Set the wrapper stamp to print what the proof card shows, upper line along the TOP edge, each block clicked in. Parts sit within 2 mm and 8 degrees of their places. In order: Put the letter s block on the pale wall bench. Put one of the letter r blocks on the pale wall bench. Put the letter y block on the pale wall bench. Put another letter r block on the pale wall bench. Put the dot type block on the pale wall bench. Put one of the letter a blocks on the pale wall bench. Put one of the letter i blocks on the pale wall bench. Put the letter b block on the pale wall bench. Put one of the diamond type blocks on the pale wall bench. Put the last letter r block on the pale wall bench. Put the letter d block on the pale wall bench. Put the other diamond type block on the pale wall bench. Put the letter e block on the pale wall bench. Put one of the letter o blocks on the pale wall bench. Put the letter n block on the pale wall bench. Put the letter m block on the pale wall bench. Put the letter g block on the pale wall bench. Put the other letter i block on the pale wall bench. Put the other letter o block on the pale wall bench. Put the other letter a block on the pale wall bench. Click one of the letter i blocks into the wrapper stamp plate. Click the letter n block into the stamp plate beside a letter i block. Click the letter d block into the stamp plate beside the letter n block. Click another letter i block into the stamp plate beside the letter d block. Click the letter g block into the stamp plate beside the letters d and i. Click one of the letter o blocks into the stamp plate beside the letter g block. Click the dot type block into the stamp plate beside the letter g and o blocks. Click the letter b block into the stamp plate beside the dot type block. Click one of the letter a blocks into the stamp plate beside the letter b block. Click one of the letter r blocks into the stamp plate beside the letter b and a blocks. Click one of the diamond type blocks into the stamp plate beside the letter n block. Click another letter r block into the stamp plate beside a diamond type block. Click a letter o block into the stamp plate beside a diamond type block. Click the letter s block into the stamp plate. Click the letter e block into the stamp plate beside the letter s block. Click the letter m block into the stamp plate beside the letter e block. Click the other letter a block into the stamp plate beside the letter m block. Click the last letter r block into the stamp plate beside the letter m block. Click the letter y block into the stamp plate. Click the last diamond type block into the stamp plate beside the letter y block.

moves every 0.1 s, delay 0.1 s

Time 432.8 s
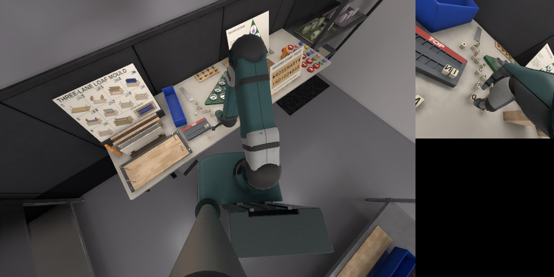C568 R520710366507600502471500596015t515525625i515568625m506543574e528569341 E497568

R501500500
hold
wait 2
R500507500
R500514501
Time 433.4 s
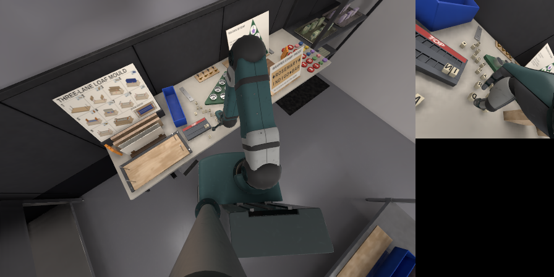C568 R520712366507600502471500596015t515525625i515568625m506543574e528570341 E497568

R500515501
R501512500
R501509499
R500506499
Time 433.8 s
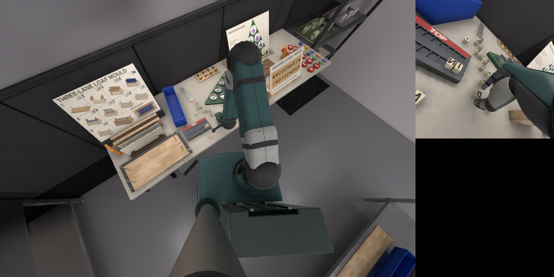C568 R520717366507600502471500596015t515525625i515568625m506543574e528576344 E497568

R500503500
hold
hold
R500500500
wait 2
Rt500506500i500496500
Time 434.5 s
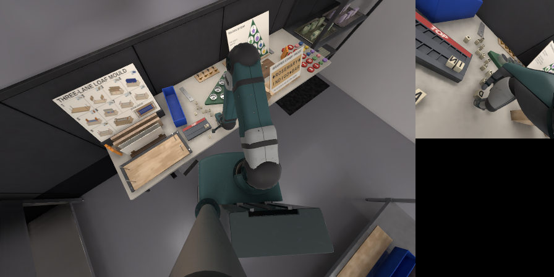C568 R520718366507600502471500596015t515525625i515568625m506543574e528577344 E497568

hold
Rt500506500i500496500
Rt500505500i500496500
Rt500505500i500496500
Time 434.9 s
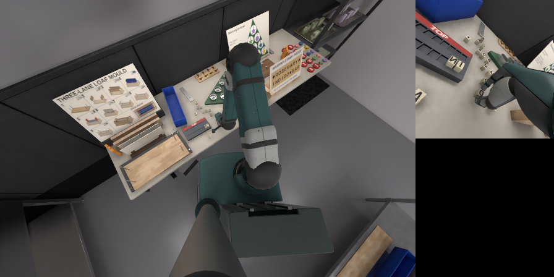C568 R520718366507600502471500596006t515532625i515564625m506543574e528577344 E497568

Rt500505500i500496500
Rt501506498i501494498
Rt502518493i503483494m500500498
Rt503528487i505473488m500500497
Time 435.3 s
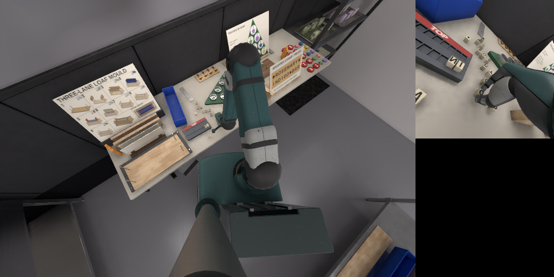C568 R520718366507600502471500596003t516535624i516562625m506543573e528577344 E497568

Rt503531485i505471486m500500497
R500498500t503530486i505470486m500500497
R500490500m500500497
R498480500m500500497
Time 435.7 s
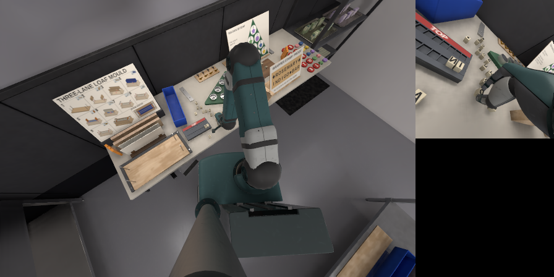C568 R520715366507600502471500596002t515536624i517562625m507544569e528575343 E497568

R488472499499499501500m500500497
R476470496499497502500
R464476491500492502500m500500497
R457484487501488501500
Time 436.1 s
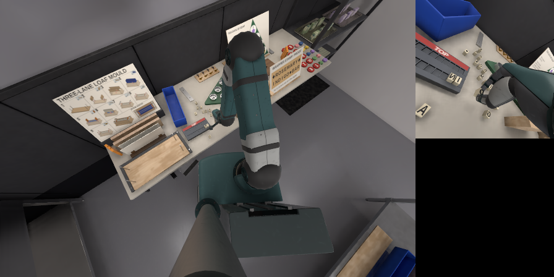C568 R511704364504600502465500594002t515536624i517562625m507544566e523563336 E497568

R460492487501488500500t504529487m500500497
R467498487500490500500
R474503490499493500500
R481507493499495500500m500501499
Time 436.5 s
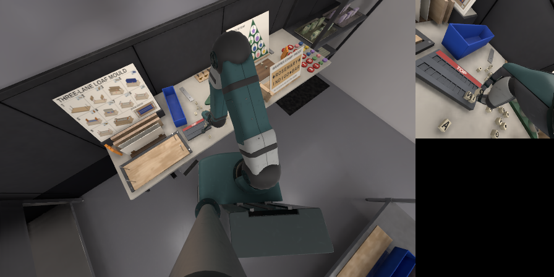C568 R496703359504600503450500587002t515536624i517562625m507544564e513562331 E497568

R488509496
R494509498
R498508499500500501500
R499506499
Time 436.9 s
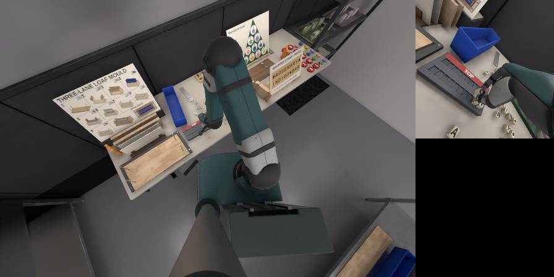C568 R494706358504600503449500586002t515536624i517562625m507545563e510566332 E497568

hold
R500501500
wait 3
Rt505529486
hold
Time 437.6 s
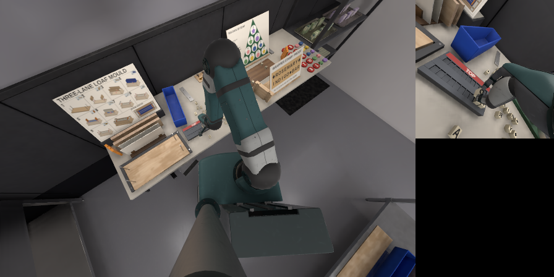C568 R493707358504600503449500586002t515536624i517562625m507545563e510567333 E497568

hold
hold
R502500499501501501500
R503501498502503503500
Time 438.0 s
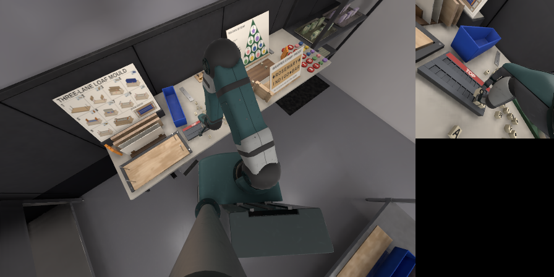C568 R494707358503600503450499586002t516536624i517562625m507545563e510567333 E497568

R502503497502503503500
R502505498502502503500
R501508499
R500509500
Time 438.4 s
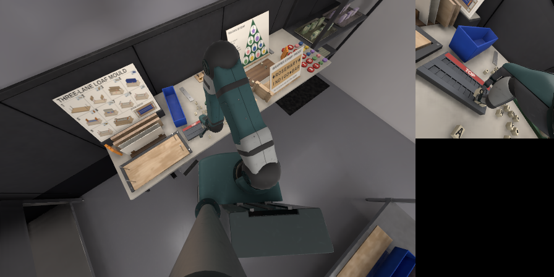C568 R494709357499600506453495588002t516536624i517562625m507545563e510570335 E497568

R500508500
R500506500
R501505500
R500504500
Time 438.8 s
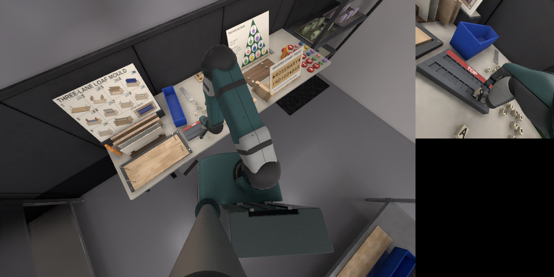C568 R494712357499600506453495588002t516536624i517562625m507545563e509574336 E497568

R500502500t505528487i505469485
hold
hold
hold
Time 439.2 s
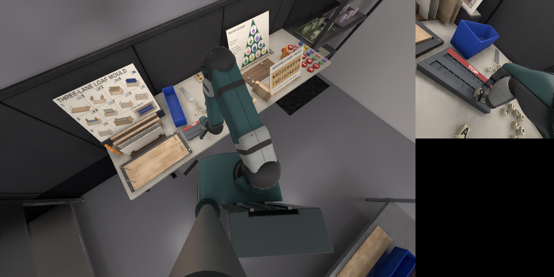C568 R494713357499600506453495588002t516536624i515562625m507545563e509574337 E497568

hold
R500501500
R500502500
R500504500
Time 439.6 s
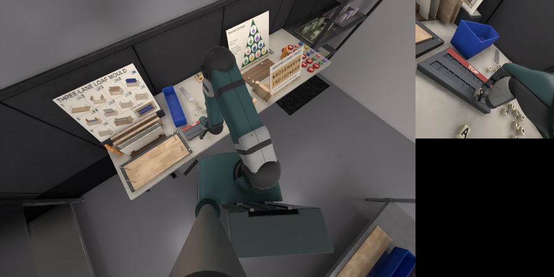C568 R494713357499600506453495588002t516536624i515562625m507545563e508574337 E497568

R500507500
R500508500
R500509500
R500509500
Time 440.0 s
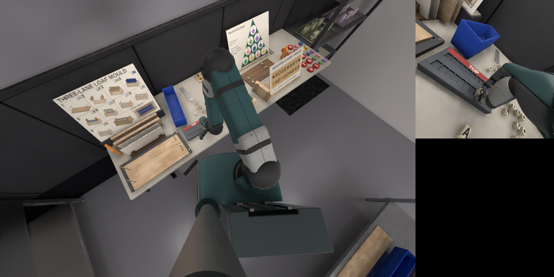C568 R494714357499600506453494588002t515536624i515562625m507545563e508576338 E497568

R500509500t504530486i506471486
hold
hold
R501505500
R501502500
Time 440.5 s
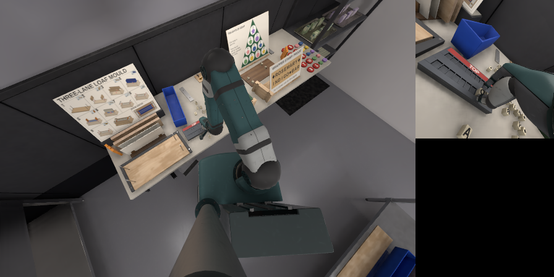C568 R494714357499600506453494588002t515536624i515562625m507545563e508575337 E497568

R500500500
R500499500
R500499500
hold
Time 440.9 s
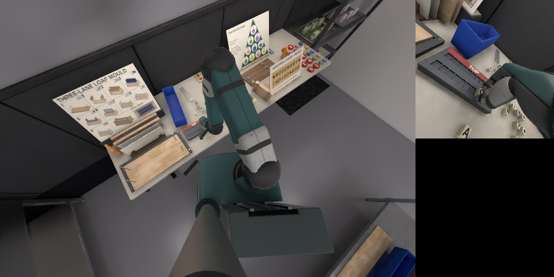C568 R494714357499600506453495588003t515536624i515562625m507545563e508575337 E497568

hold
R501499500
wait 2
Rt502523491i504477491
Rt500508498i501492498
Rt500499500i500501500
Rt500497500i500503500
Rt500495500i500505500
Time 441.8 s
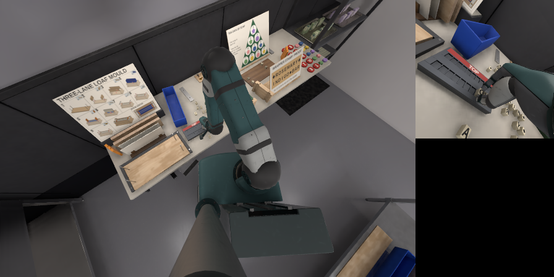C568 R494714357499600506453495588006t515533624i515564625m507545563e508575337 E497568

Rt500491500i500506500m500501503
Rm500499504
Rt500495500i500501500m500500506
R500499500t500499500m500500506
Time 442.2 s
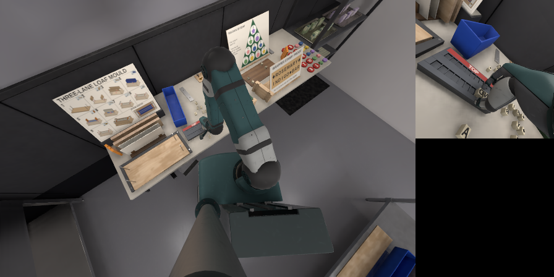C568 R494714357499600506453495588017t515525624i515570625m507544567e508575337 E497568

R500490500m500500506
R501480501i500499500m500499504
R507474508500502500500m500499503
R514474517499505499500
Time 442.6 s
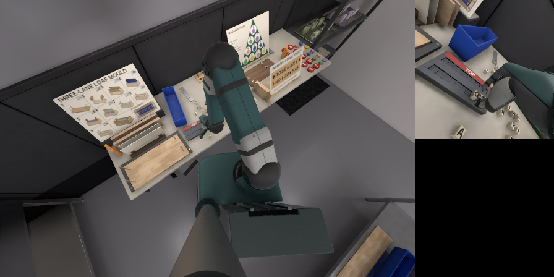C568 R496705359500600506455495589015t515525624i515569625m507543573e512567334 E497568

R523483528499508499500
R530494536499510499500
R533501540498510498500
R534503540498510498500
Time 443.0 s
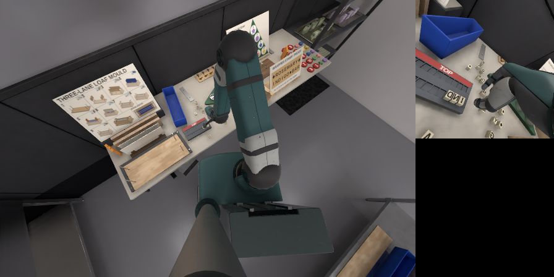C568 R508702375502600503468498595015t515525624i515568625m507543574e522563335 E497568

R531505535499508499500
R527506529499506499500
R521507523499505499500
R515509516500503499500
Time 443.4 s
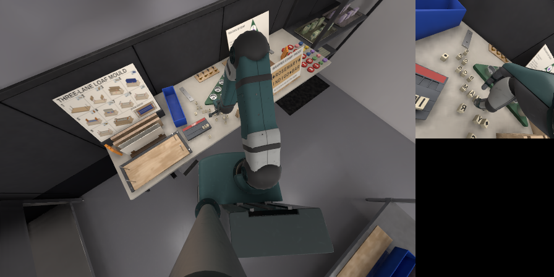C568 R517705385504600501476500597015t515526624i515568625m507543574e529566339 E497568

R510510510500502499500
R506510506
R503509503
R502506501
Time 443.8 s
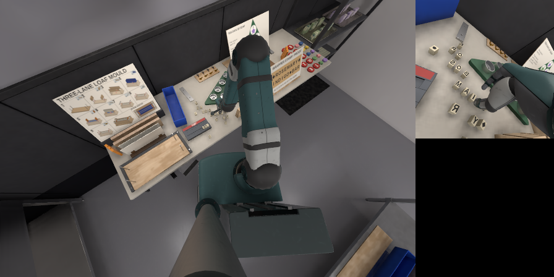C568 R520709388504600500478501598015t515525624i515568625m507543574e531570342 E497568

R501503500
hold
R500500500
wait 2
R500507500t500502500i500498500
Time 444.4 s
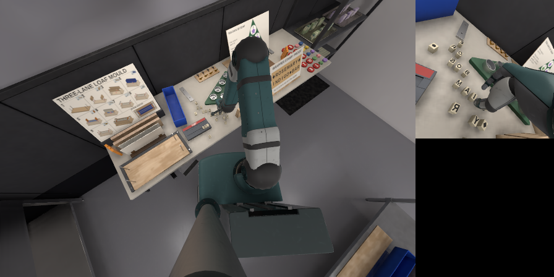C568 R520710389504600501478500598015t515526624i515568625m507543574e531571342 E497568

R500514500t501507499i501493499m500500499
R500515500t500502500i500497500m499500501
R500512500t500499500i500501500
R500509500
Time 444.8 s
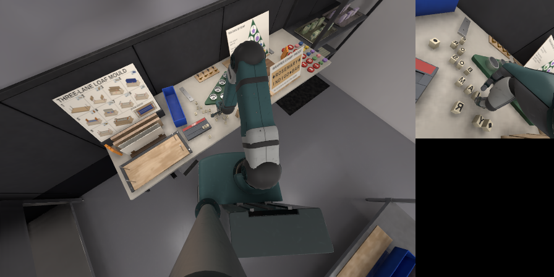C568 R520716389504600500478501598010t516529624i516565625m506543574e531576345 E497568

R500506500
R500504500
hold
hold
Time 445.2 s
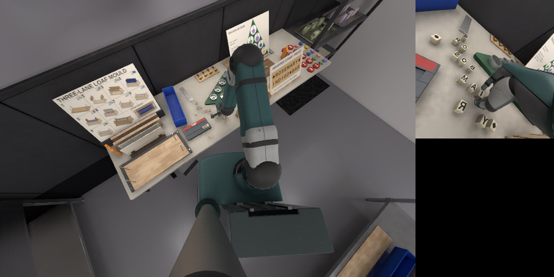C568 R520718389504600501478500598014t515527624i516567625m506543574e530578346 E497568

hold
hold
Rt500504500i500496500
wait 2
Rt500503500i500496500
Rt500503500i500496500
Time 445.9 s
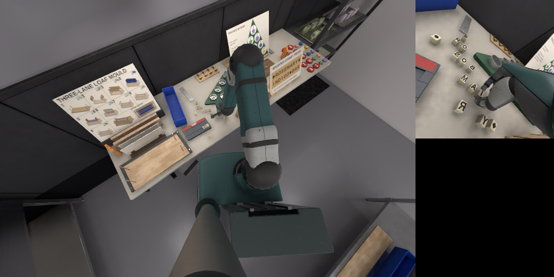C568 R520718389504600501478500598008t515531624i516563625m506543574e530578346 E497568

Rt500503500i500496500
Rt500503499i500495499
Rt501515495i502484494m500500497
Rt503526489i505474488
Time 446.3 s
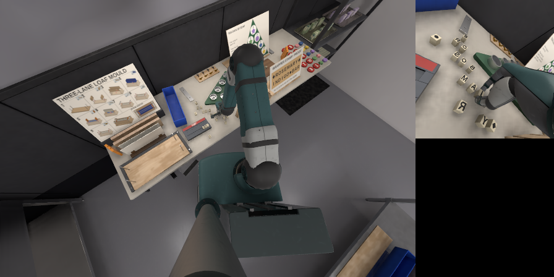C568 R520718389504600501478500598004t515532624i516560625m506543573e530578346 E497568

Rt503530487i505471486m501500497
R500494500t503530487i506471486m501500497
R500485500m500500497
R497476496m500500497
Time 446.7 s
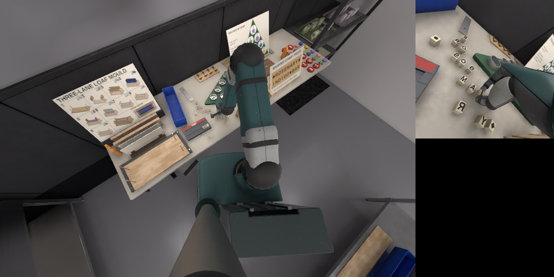C568 R520713388504600501478500598003t515533624i516560625m506544570e531575344 E497568

R491469490500498500500m500500497
R482471481500495500500
R473480471500492500500m500500497
R467488465500490500500
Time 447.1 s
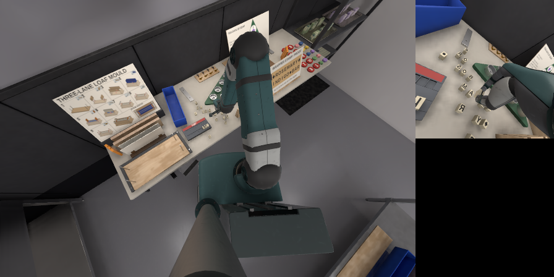C568 R513703381504600501471500596003t515533624i516560625m507544567e527564337 E497568

R464492463500489500500m500500497
R464494463499488500500
R465496464499488500500
R469499468500489500500m500501498
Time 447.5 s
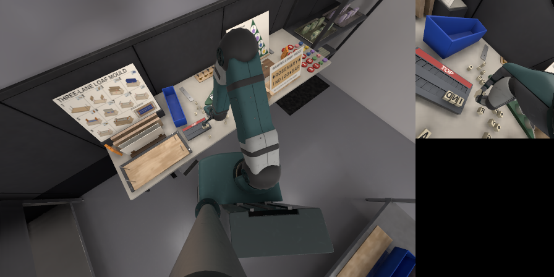C568 R499700365505600502455500589003t515533624i516560625m507544564e517560331 E497568

R474502474500491500500
R481507481499494500500
R487511487499496501500
R492512493
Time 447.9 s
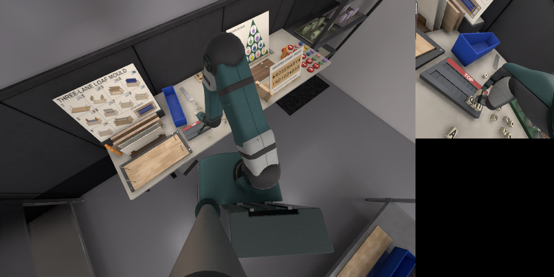C568 R491703356504600502446501584004t515533624i516560625m507545563e510562329 E497568

R496511497
R499509499
R500506500
R500504499
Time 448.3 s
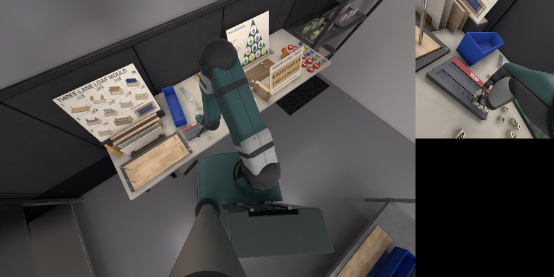C568 R490707355504600502446500584004t515533624i516560625m507545563e508566331 E497568

hold
hold
R500500501
hold
hold
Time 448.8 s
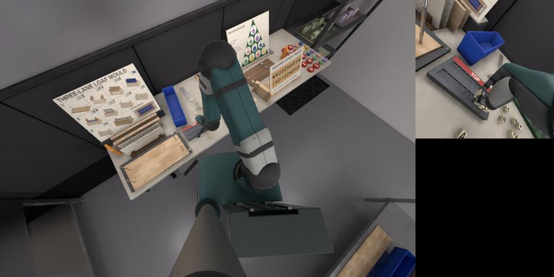C568 R490708355504600502446500584004t515533624i516560625m507545563e507567331 E497568

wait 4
R501503499501500501500
R501506498501501502500
R501508498
R500509499
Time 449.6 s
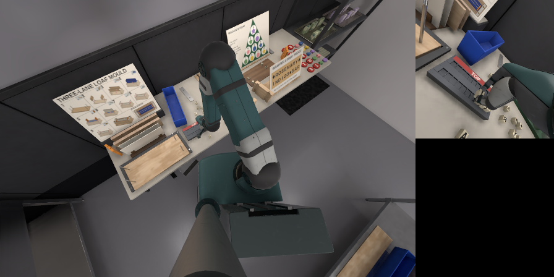C568 R490710355502600503447499585004t515533624i516560625m507545563e507569332 E497568

R500508500
R500506500
R500505500
R500504500
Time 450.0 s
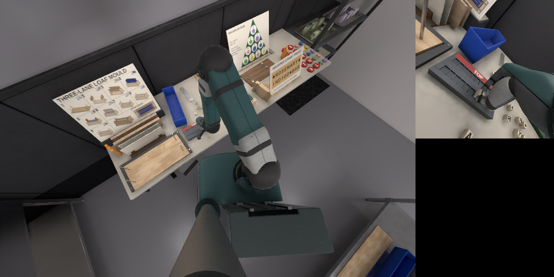C568 R490713355502600503447499585004t515533624i516560625m507545563e506572334 E497568

hold
hold
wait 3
R501501500
R501502500
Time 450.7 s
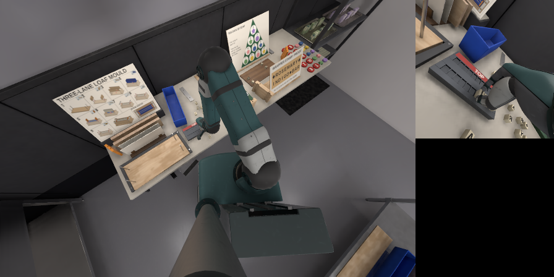C568 R490713355502600503447499585004t515533624i516560625m507545563e506573334 E497568

R500504500
R500506500
R500508500
R500509500500500500500
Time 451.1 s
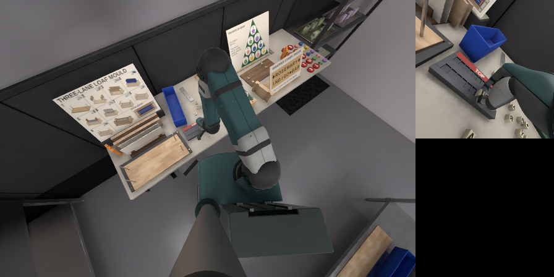C568 R490714355502600503447498585004t515534623i516560625m507545563e505574335 E497568

R500509500
R500510500
hold
R500509500
R500506500
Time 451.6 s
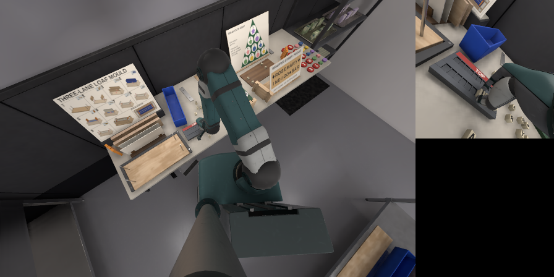C568 R489714355502600504447498585003t515534623i516560625m507545563e505574335 E497568

R500503500
R500501500
R500499500
hold
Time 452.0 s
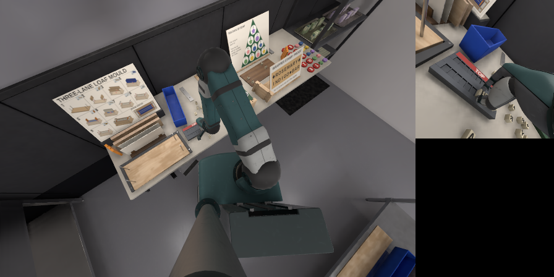C568 R490714355502600503447498585004t515534624i516560625m507545563e505573334 E497568

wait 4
Rt502515495i503484494
Rt499500500i500499500
Rt500498500i500502500
Rt500496500i500504500
Rt500494500i499507500m500500502
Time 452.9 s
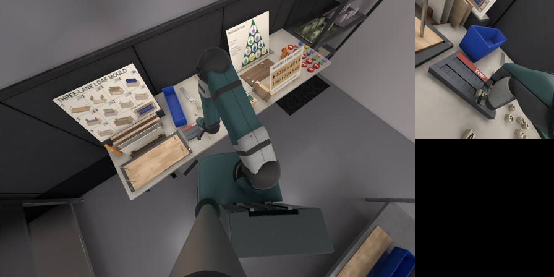C568 R490714355502600503447498585008t515531624i516562625m507545563e505573334 E497568

Rt500494500i499507500m500497504
Ri499504500m500499507
Rt500499500i500501500m500500504
R500494500m500500503
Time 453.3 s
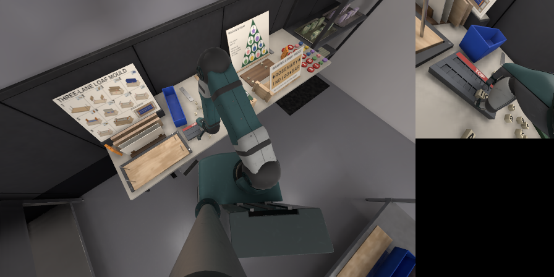C568 R490714355502600503447498585016t515525624i515569625m507543568e505573334 E497568

R501484500m499501504
R507475502500502500500
R518471506500505500500m500501504
R531477510499510500500m500500502
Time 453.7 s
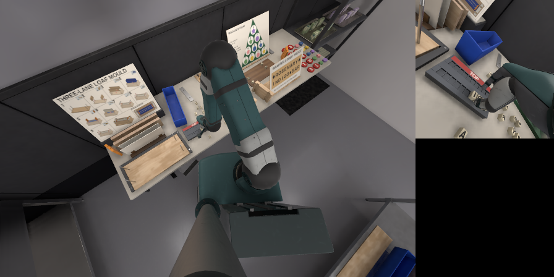C568 R493704356502600503450498586015t515526624i515569625m506544572e511564331 E497568

R544489514499514500500m500500502
R551498518499516500500
R553503518499516500500
R552505517500516500500
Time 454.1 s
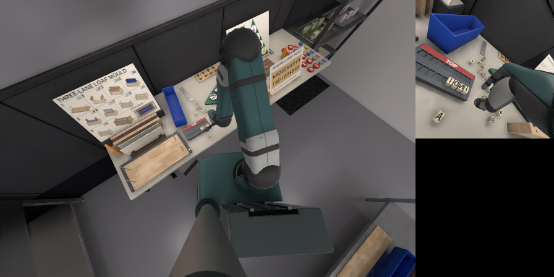C568 R515702364502600501473499596015t515526624i515569625m506544574e525561334 E497568

R548506515500515500500
R540507513500512500500
R530509510500508500500
R521511507500506499500
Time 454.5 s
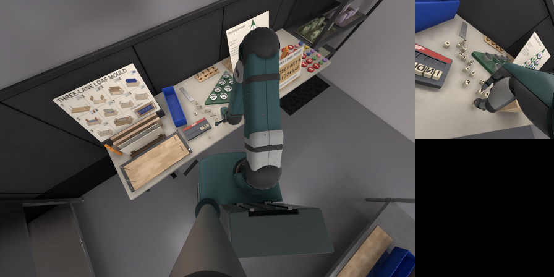C568 R530705369501600500489500599015t515526624i515569625m506544574e536564339 E497568

R514512504
R508511502500502500500
R504509501
R502506500
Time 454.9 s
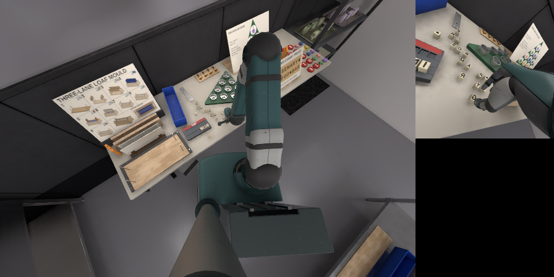C568 R533710370501600500491500600015t515526624i515569625m506544574e538569342 E497568

R501502500
hold
hold
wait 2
R500507500t500501500i500497499
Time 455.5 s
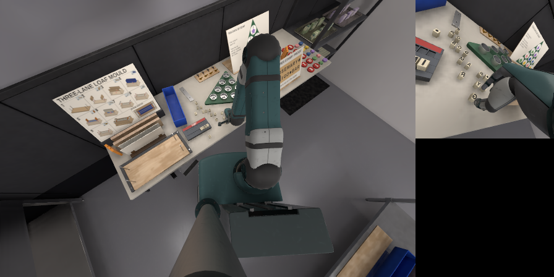C568 R533710370501600501491500600015t515526624i515569625m506544574e538569342 E497568

R500514500t501506499i501493498m500500499
R500515500t500501500i500497500m500500501
R500512501500500500500t501505499i501495499m500500499
R501509500t500497501i499504501m500500501
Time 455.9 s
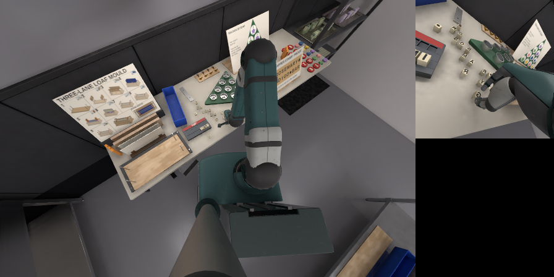C568 R533716370501600500491500600009t515529623i516563624m506544573e538575345 E497568

R501507500
Ri499504501
R500501500
hold
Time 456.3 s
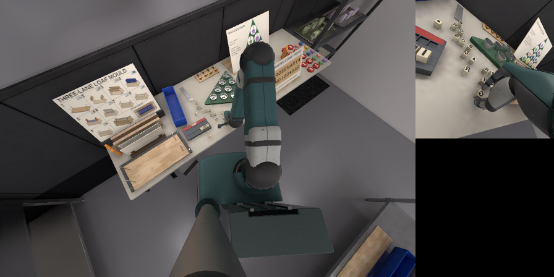C568 R533718370501600500491500600014t515526624i515567625m506544574e538577346 E497568

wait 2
Rt500506500i500495500
hold
Rt500506500i500495500
Rt500505500i501495500
Rt500502500i501495500
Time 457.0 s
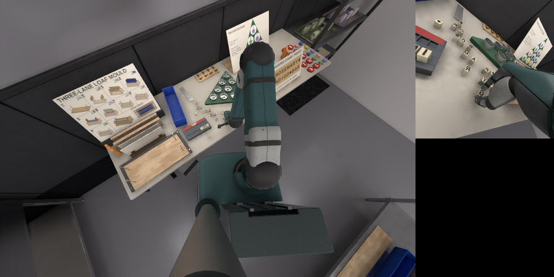C568 R533718370501600500491500600007t515532625i515563626m506544574e538577346 E497568

Rt501510497i502489497m500500499
Rt502522491i503478491m500500497
Rt504532486i506470485
R500494500i506472486m500500497
